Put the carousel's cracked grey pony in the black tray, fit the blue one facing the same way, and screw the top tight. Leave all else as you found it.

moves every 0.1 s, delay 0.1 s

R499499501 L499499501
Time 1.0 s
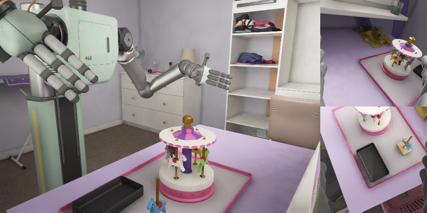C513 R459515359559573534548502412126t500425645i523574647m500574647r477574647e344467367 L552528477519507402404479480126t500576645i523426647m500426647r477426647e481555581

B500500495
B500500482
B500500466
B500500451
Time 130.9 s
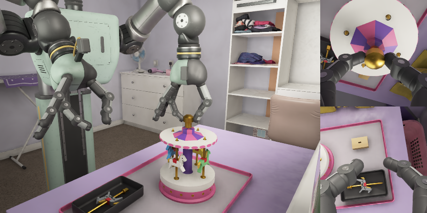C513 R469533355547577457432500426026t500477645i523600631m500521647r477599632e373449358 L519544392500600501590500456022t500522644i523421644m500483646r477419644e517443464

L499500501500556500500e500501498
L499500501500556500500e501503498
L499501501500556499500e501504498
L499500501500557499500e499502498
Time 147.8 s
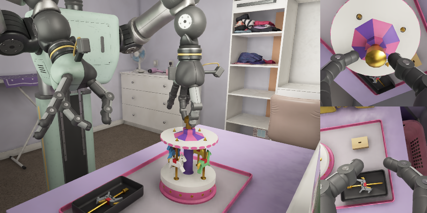C513 R469533355547577457432500426026t500477645i523600631m500521647r477599632e373449358 L519545391500600501532501405038t500529645i523400631m500473646r477400631e524452464

L500499501499444501500i500498498e499501498
L500499501499445501500e499502498
L500499501499444500500e499501498
L500499501500444500500i500495496e499502497
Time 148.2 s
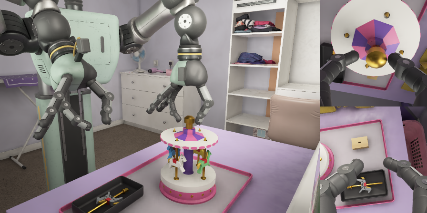C513 R469533355547577457432500426026t500477645i523600631m500521647r477599632e373449358 L519544391499600500592501460038t500529645i523402633m500473646r477398629e524452464

L500499501500444500500e499503497
L500500501499444500500i500497497e498500498
L500499501499444500500i500497497e498500499
L500498501499444501500i500497497e499501498
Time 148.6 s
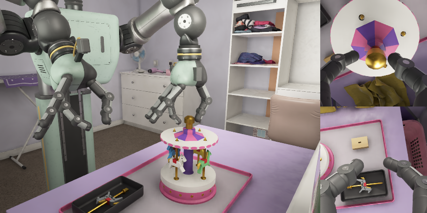C513 R469534355547577457432500426026t500477645i523600631m500521647r477599632e373449358 L519545391500600500591500541038t500529645i523400631m500473646r477398629e523452464

L500499501499444501500i500497498e499501498
L501499501499444500500e500502498
L501499502499445500500i500497497e499501498
L501499502499444500500e500502499
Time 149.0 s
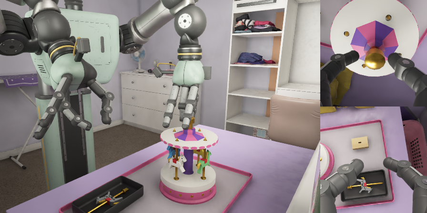C513 R469533355547577457432500426026t500477645i523600631m500521647r477599632e373449358 L519544391500600500531500595038t500529645i523399631m500473646r477398629e523452464

L501499502499444500500e499502498
L500499502499448501500
L500499502500467501500
L500499502500488500500
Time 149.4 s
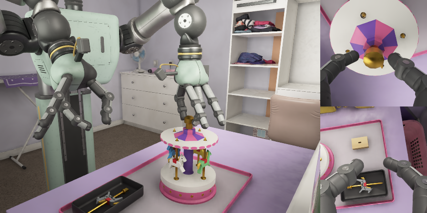C513 R469533355547577457432500426026t500477645i523600631m500521647r477599632e373449358 L519544391500600500452501588038t500529645i523397629m500473646r477398629e524453464

hold
hold
L500500500500502500500t500499500m500501500
L501501499500503501500t500495500m500505500
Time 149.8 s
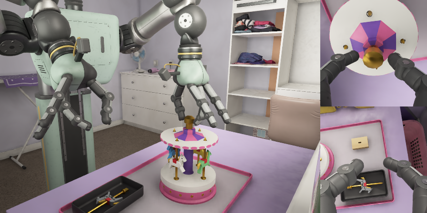C513 R469533355547577457432500426026t500477645i523600631m500521647r477599632e373449358 L519544391501600500443500582038t500529645i523397629m500473646r477398629e524453464

L501500500500503501500t500492500m500508500
Lt500495500m500504500
Lt500492498i500502502m500511497r500502502
Lt500483494i500506505m500524490r500506505
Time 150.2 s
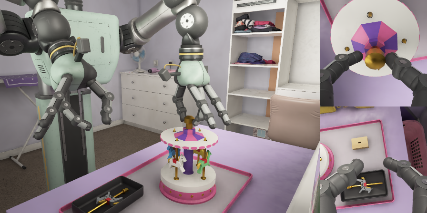C513 R469533355547577457432500426026t500477645i523600631m500521647r477599632e373449358 L519544390500600500446500584028t500524645i523397629m500478646r477398629e524454463

Lt500474488i500506505m500536480r500506505
L500499501500502500500t500473487i500506505m500537479r500506505
L500499501500511500500t500470486i500506505m500538478r500506505
L500500501500523500500t500471486i500507505r500507505e494493498
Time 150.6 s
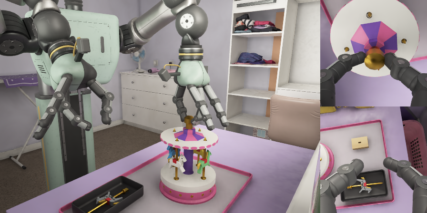C513 R469533355547577457432500426026t500477645i523600631m500521647r477599632e373449358 L519545390500600500447500585021t500522644i523403634m500483645r477403634e524454463

L500500501500537499500i500507505r500507505
L500501501500548499500i500507504r500506504
L499501501500554500500i500507504r500507504
L500500500500555500500i500507504r500505503e489487498
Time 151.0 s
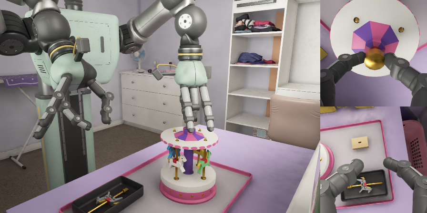C513 R469533355547577457432500426026t500477645i523600631m500521647r477599632e373449358 L519545390500600500494500600021t500522644i523411639m500483645r477411639e522450463

L500501500500554500500i500507504r500504502
L499501501501554499500r500504502
L499501501501555499500e494496497
L500501501500555500500i500502501r500503502e499501498
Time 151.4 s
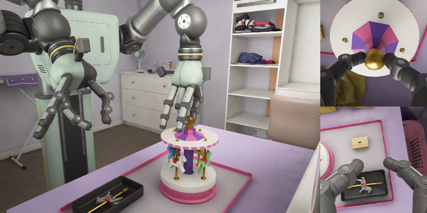C513 R469533355547577457432500426026t500477645i523600631m500521647r477599632e373449358 L519545391500600500568500573021t500522644i523418644m500483645r477416643e517444463

L500501501500555500500e501503499
L499501501501554500500e499503498
L498501501501555500500e499502497
L498501501501555499500i500501500r500499499e500503498
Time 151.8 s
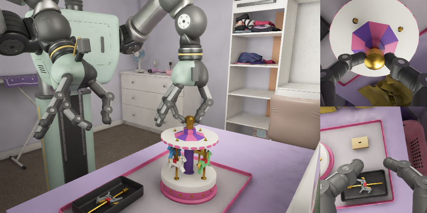C513 R469533355547577456432500426026t500477645i523600631m500521647r477599632e373449358 L519545391500600500600500501021t500521644i523420645m500483645r477419644e517444463

L499501501500555499500e501503498
L499501501500555500500
L498501502501555500500i500501500r500501500e498501498
L497501503501555499500e500504497
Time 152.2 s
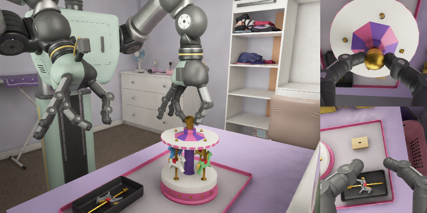C513 R469533355547577457432500426026t500477645i523600631m500521647r477599632e373449358 L520545391500600500570500428021t500522644i523421645m500483645r477418644e517443463

L498501503501555500500r500503501e501503498
L499502503501555500500e500502498
L499503503501556500500e501504498
L499503503501555500500e501505498
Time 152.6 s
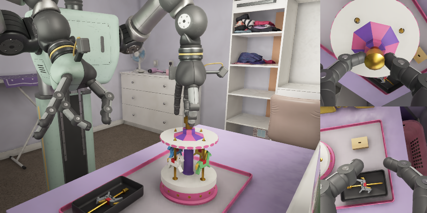C513 R469533355547577457432500426026t500477645i523600631m500521647r477599632e373449358 L520545390500600500495500400021t500522644i523422645m500483645r477421645e517443463

L499504503501555500500e501504498
L500504503501553499500e500503498
L501503503500545499500e500502498
L501503503501535500500e501504498
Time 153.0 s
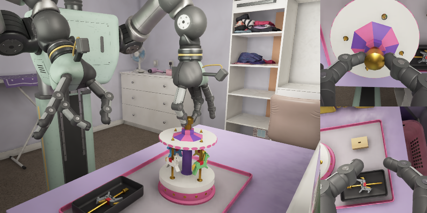C513 R469533355547577457432500426026t500477645i523600631m500521647r477599632e373449358 L519545390500600500425500434021t500521644i523422645m500483645r477421645e517444463

L501503503501531500500
L501503503501530500500
L502503503501530500500
L502503503500530500500
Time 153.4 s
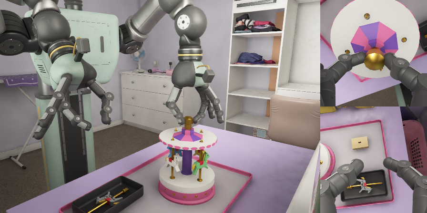C513 R469533355547577457432500426026t500477645i523600631m500521647r477599632e373449358 L519545390500600500403500477021t500521644i523422645m500483645r477421645e516443463

L502503503500530499500
L501503502500528499500
L501503502501518500500
hold
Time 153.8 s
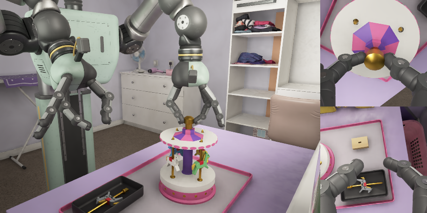C513 R469533355547577457432500426026t500477645i523600631m500521647r477599632e373449358 L519545390500600499402500519021t500521644i523422645m500483645r477421645e514440463

L501503502500502500500
hold
hold
Lt500478491m500529486r500501500
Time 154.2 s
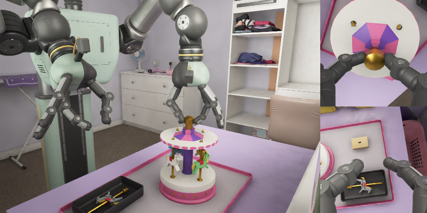C513 R469533355547577457432500426026t500477645i523600631m500521647r477599632e373449358 L519545390500600500403500525021t500521644i523422645m500483645r477421645e513440463

Lt500492498m500511497
Lt500501500m500500501r500499500
Lm500499500r500499500
hold
L500502502t500500499
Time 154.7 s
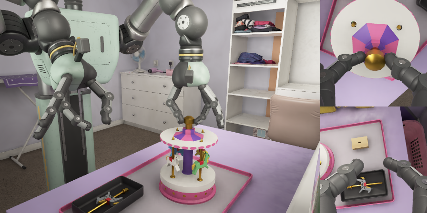C513 R469533355547577457432500426026t500477645i523600631m500521647r477599632e373449358 L519545390500600500403500526024t500524644i523422645m500482646r477421645e513440463

Lt500502500m500498500
Lt500506500i500492496m500492500r500492496
Lt500507501i500486492m500491501r500486492
Li500486492r500484491
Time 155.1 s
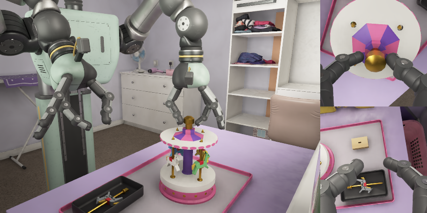C513 R469533355547577457432500426026t500477645i523600631m500521647r477599632e373449358 L520546390500600500403500526032t500527644i523419643m500478645r477418643e513440463

L500498502t500503501i500487492m500496501r500487491
L499492502t500504501i500490493m500495501r500489492
L499484502t500507500i500492494m500492500r500495496
L498476504498500499500t500509500i500493495m500490500r500493494
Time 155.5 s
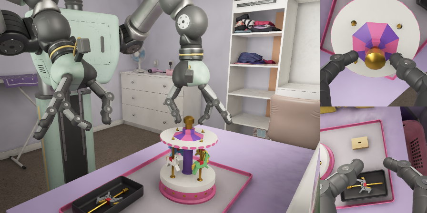C513 R469533355547577457432500426026t500477645i523600631m500521647r477599632e373449358 L519544390500600500403500526043t500532645i523403634m500471646r477403634e513439463

L497472509495500498500t500507500r500496496
L495476517490500496500
L492481523486500494500i500499499r500499499
L490485527484500493500
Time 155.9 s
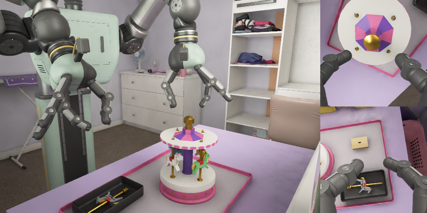C513 R469533355547577457432500426026t500477645i523600631m500521647r477599632e373449358 L518534395505599489404507525059t500539645i523398629m500463646r477399630e515432473

L489486527483500493500
L488486527483500493500
L488486527483500492500
L489487526484500493500
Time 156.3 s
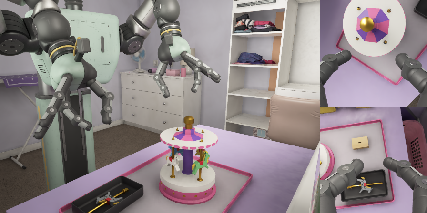C513 R469533355547577457432500426026t500477645i523600631m500521647r477599632e373449358 L513527405515592465405524521060t500539645i523397629m500462646r477398629e521425493

L490489524485501494500e510501532
L492492518489501495500e512506523
L495494512493500497500e509507513
L498497506e505504505
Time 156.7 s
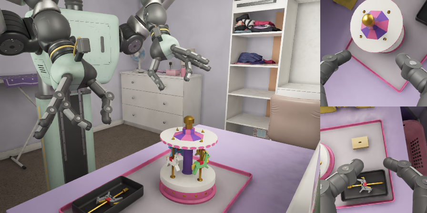C513 R469533355547577457432500426026t500477645i523600631m500521647r477599632e373449358 L510523414522582447408535516060t500539645i523397629m500462646r477398629e524424507

L499499502499500500500
hold
hold
hold
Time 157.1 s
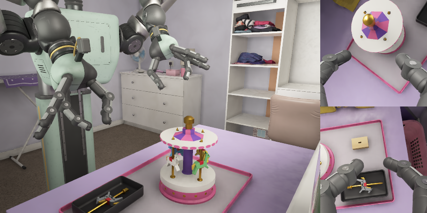C513 R469533355547577457432500426026t500477645i523600631m500521647r477599632e373449358 L509522414522581445408536515060t500539645i523397629m500462646r477398629e526425509

hold
hold
hold
hold
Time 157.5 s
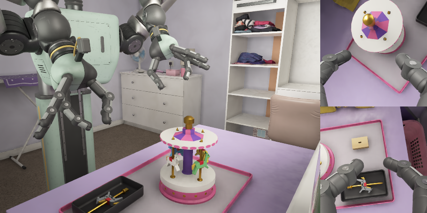C513 R469533355547577457432500426026t500477645i523600631m500521647r477599632e373449358 L509522414522581446408536515060t500539645i523397629m500462646r477398629e526425509

hold
hold
hold
hold
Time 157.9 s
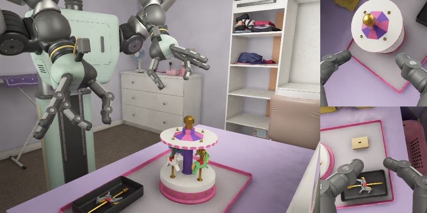C513 R469533355547577457432500426026t500477645i523600631m500521647r477599632e373449358 L509522414522581446408536515060t500539645i523397629m500462646r477398629e526425509

done
